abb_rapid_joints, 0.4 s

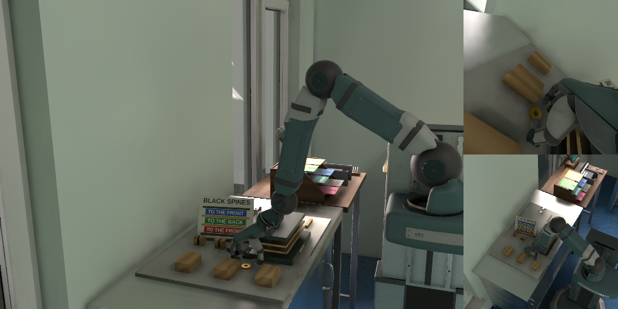R joints 96 49 120 -26 0, 20 -498 22, 0 0 -100, -11 -99 0, 21, tips 16 22 106, 17 72 107, 6 44 74. Torso joints 792. Base. Camera 1293 -42 667, -91 -35 -22, -36 93 -2
MoveAbsJ [96.3,48.7,119.9,-25.6,-0.2], vmax, fine, tool0;
g_MoveTo 20.9;
Set_thumb [16.3,21.9,106.4];
Set_index [16.7,72.0,107.3];
Set_middle [6.2,43.6,74.2];
Set_torso [791.7];
Set_base [0.0,0.0,0.0];

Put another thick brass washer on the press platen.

MoveAbsJ [96.3,51.7,118.5,-27.2,-0.3], vmax, fine, tool0;
Set_thumb [16.3,21.8,106.4];
Set_index [16.5,72.1,107.4];
Set_middle [6.3,43.6,74.1];
Set_base [0.1,0.0,0.0];
